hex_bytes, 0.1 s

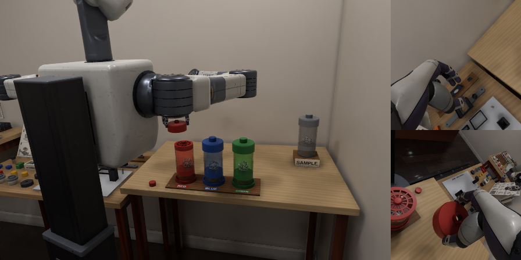R -100 340 1190, 0 100 1, -99 1 -15, 80, tips 15 2 124, 24 96 125, 6 97 125, -10 42 56, -22 42 51. L -406 299 1324, 0 100 1, -49 1 -87, 32, tips 15 -24 124, 24 -70 125, 6 -70 125, -10 -40 66, -22 -39 60. Base. Camera 1391, -1 30 95, 100 5 0

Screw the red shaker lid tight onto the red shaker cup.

88180C7E87F67F961C514800800800800800800800800800800800800800800800800800800800800800AC4800800800800800800800800800800800800800800800800800800
